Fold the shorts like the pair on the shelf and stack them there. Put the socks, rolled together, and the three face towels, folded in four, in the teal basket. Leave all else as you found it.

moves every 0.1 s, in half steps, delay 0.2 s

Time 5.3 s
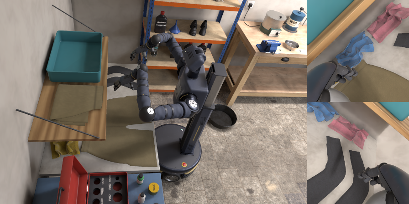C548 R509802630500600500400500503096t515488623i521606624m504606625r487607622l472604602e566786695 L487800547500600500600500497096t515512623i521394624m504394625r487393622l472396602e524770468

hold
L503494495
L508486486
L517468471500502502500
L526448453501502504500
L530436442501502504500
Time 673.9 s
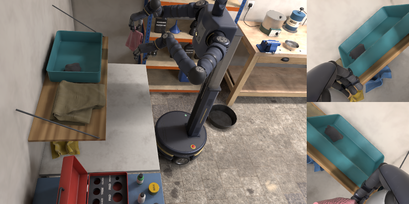C548 R494730618486599496404486474004t510531625i517550625m504551626r488548622l472548609e538729692 L509737553479598500598521498032t515476624i521430625m504430625r488429622l473427609e579700480

hold
hold
hold
B501500500
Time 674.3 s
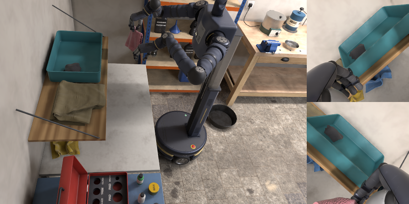C548 R494730618487599496404486474004t510531625i517550625m504551626r488548622l472548609e538729692 L509737553479598500598521498032t515476624i521430625m504430625r488429622l473427609e579700480

B507500500
B518500500
B532500500
B544500500
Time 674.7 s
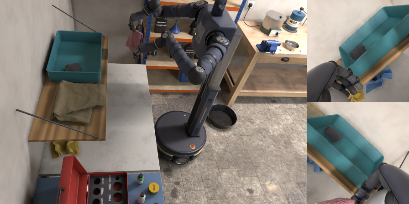C548 R492729618486599496404485474004t510531625i517550625m504551626r488548622l472548609e535729692 L507736553479598500598521498032t515477624i521430625m504430625r488429622l473427609e576700479

B552500500
B557500500
B560500500
B559500500
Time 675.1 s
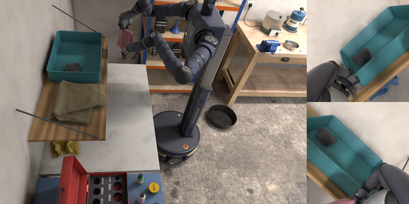C548 R469730615487599496404486474004t510531625i517550625m504551626r488548622l472548609e514729690 L484737551479598500598521498032t515477624i521430625m504430625r488429622l473427609e555700477

B554500500
B546500500
B536500500
B524500500
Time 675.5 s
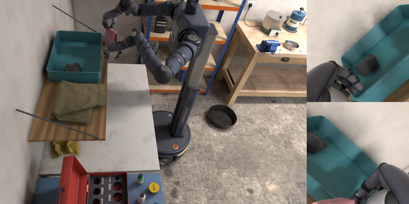C548 R445730613487599496404486474004t510531625i517550625m504551626r488548622l472548609e491729687 L460737548479598501598521498032t515477624i521430625m504430625r488429622l473427609e532700475

B511500500
hold
hold
hold
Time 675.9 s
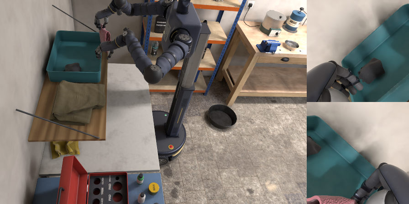C548 R439730612487599496404486474004t510531625i517550625m504551626r488548622l472548609e484729687 L454737548479598501598521498032t515477624i521430625m504430625r488429622l473427609e525700474

hold
hold
hold
hold
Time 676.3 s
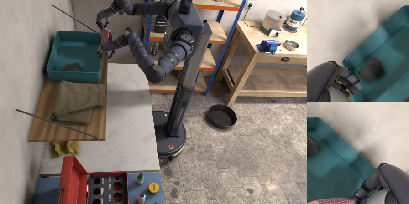C548 R440730612486599496404486474004t510531625i517550625m504551626r488548622l472548609e484729687 L455737548479598500598521498032t515477624i521430625m504430625r488429622l473427609e526700474

hold
hold
hold
hold
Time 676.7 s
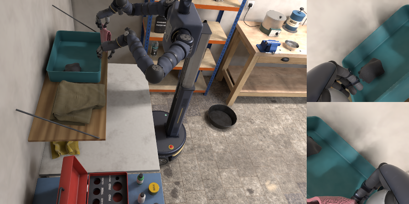C548 R440729612486599496404486474004t510531625i517550625m504551626r488548622l472548609e484729687 L455737548479598500598521498032t515477624i521430625m504430625r488429622l473427609e526700474

hold
hold
hold
hold
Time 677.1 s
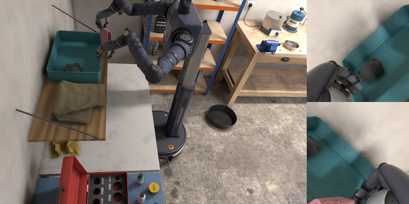C548 R440730612487599496404486474004t510531625i517550625m504551626r488548622l472548609e484729687 L455737548479598500598521498032t515477624i521430625m504430625r488429622l473427609e526700474

hold
hold
hold
hold
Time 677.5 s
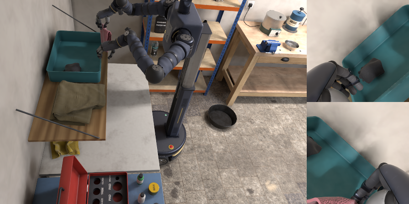C548 R440729612486599496404486474004t510531625i517550625m504551626r488548622l472548609e484729687 L455737548479598500598521498032t515477624i521430625m504430625r488429622l473427609e526700474

hold
hold
hold
hold
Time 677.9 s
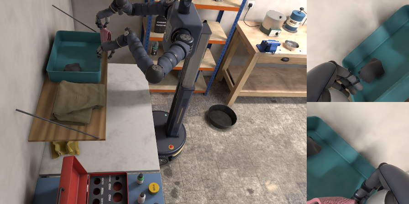C548 R440729612486599496404486474004t510531625i517550625m504551626r488548622l472548609e484729687 L455737548479598500598521498032t515477624i521430625m504430625r488429622l473427609e526700474

hold
hold
hold
hold
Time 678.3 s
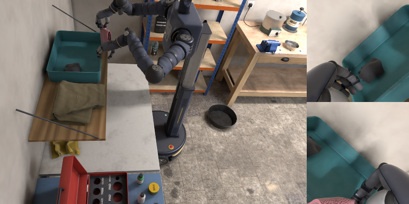C548 R440729612487599496404486474004t510531625i517550625m504551626r488548622l472548609e484729687 L455737548479598500598521498032t515477624i521430625m504430625r488429622l473427609e526700474

hold
hold
hold
hold
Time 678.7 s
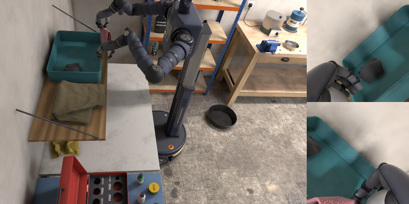C548 R440729612487599496404486474004t510531625i517550625m504551626r488548622l472548609e484729687 L455737548479598500598521498032t515477624i521430625m504430625r488429622l473427609e526700474

hold
hold
R498502498
R491504496500502500500
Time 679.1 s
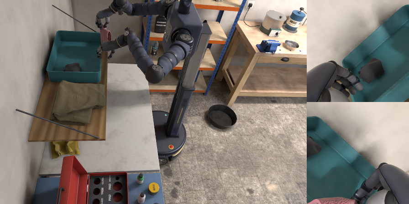C548 R440729612487599496404486474004t510531625i517550625m504551626r488548622l472548609e484729687 L455737548479598500598521498032t515477624i521430625m504430625r488429622l473427609e526700474

R484508491500504498500
R477510488501506496500
R475510486501508496500
R473512487502506498500
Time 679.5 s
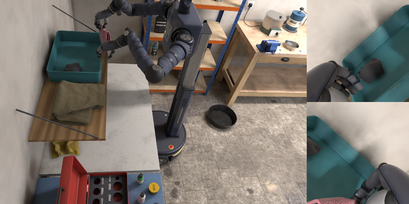C548 R437731611488599497404488477004t510531625i517550625m504551626r488548622l472548609e483729684 L455737548479598500598521498032t515477624i521430625m504430625r488429622l473427609e526700474

R474514489502506498500
R476514490499506496500
R476512490499506496500
R474514492501504496500i502486494
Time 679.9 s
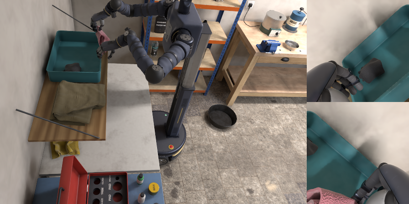C548 R431734608491600498402491481004t510531625i517550625m504551626r488548622l472548609e482729680 L455737548479598500598521498032t515477624i521430625m504430625r488429622l473427609e526700474

R474514492501504496500
R474516492501504496500t507527491
R474516492501504496500
R475516494501504496500m500492497
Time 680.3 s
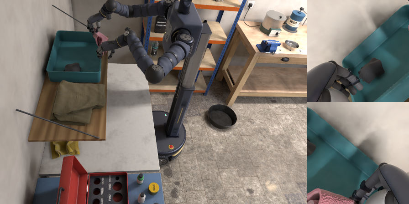C548 R426737606494600499401494484004t511530625i521547625m504551626r488548622l472548609e481729676 L455737548479598500598521498032t515477624i521430625m504430625r488429622l473427609e526700474

R475516494499504496500
R475518494499502496500
R475518494501502494500t506529490m501492496
R475518496501504494500
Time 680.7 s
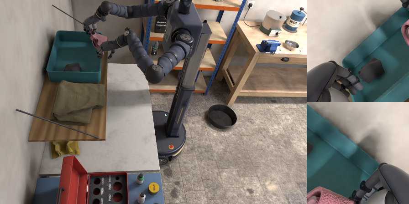C548 R420741605498600500401498486004t511530625i522547624m503550626r488548622l472548609e480729673 L455737548479598500598521498032t515477624i521430625m504430625r488429622l473427609e526700474

R475518496501502494500
R477518498501502494500
R482514499
R490508500500502498500
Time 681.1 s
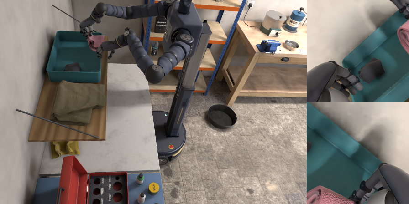C548 R415745604503600500401503488004t511530625i521546624m504550626r488548622l472548609e479728669 L455737548479598500598521498032t515477624i521430625m504430625r488429622l473427609e526700474

R496502499500500498500
hold
hold
hold
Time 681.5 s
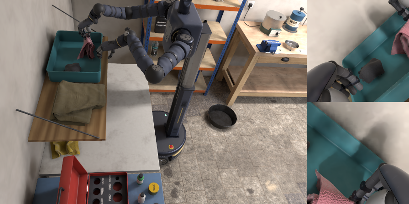C548 R414746604505600501401505488003t511530625i521546624m504550626r488548622l472548609e479728668 L455737548479598500598521498032t515477624i521430625m504430625r488429622l473427609e526700474

R500500502
hold
hold
hold
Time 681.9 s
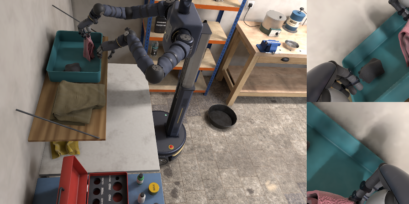C548 R414746604505600500401505488003t511530625i521546624m504550626r488548622l472548609e479728668 L455737548479598500598521498032t515477624i521430625m504430625r488429622l473427609e526700474

hold
hold
hold
hold
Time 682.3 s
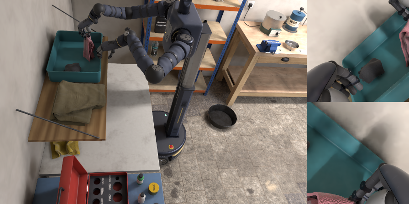C548 R414746604505600500401505488003t511530625i521546624m504550626r488548622l472548609e479728668 L455737548479598500598521498032t515477624i521430625m504430625r488429622l473427609e526700474

hold
hold
hold
hold
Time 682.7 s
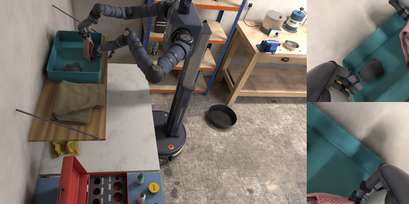C548 R414746604505600500401505488003t511530625i521546624m504550626r488548622l472548609e479728668 L455737548479598500598521498032t515477624i521430625m504430625r488429622l473427609e526700474

hold
hold
R498500498
R492502499500500498500
R484506499
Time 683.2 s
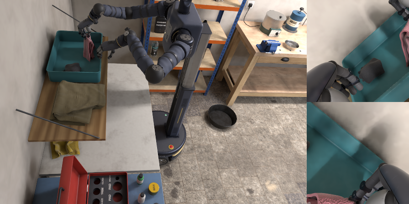C548 R414746604505600500401505488003t511530625i521546624m504550626r488548622l472548609e479728668 L455737548479598500598521498032t515477624i521430625m504430625r488429622l473427609e526700474

R477508498502500498500
R475510498501500496500
R477512498
R477514498500500498500
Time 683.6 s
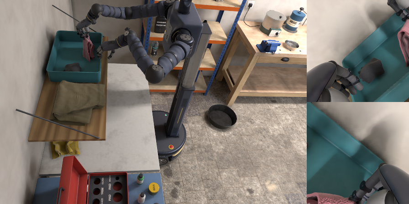C548 R410748604506600501401506488003t511530625i521546624m504550626r488548622l472548609e478726665 L455737548479598500598521498032t515477624i521430625m504430625r488429622l473427609e526700474

R477512498
R477512498500500498500
R479514498
R479514498
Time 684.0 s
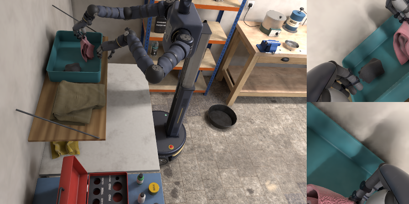C548 R405750603508600501401508488003t511530625i521546624m504550626r488548622l472548609e477725662 L455737548479598500598521498032t515477624i521430625m504430625r488429622l473427609e526700474

R479516498502500500500
R479516498
R479516498500502498500
R481518497
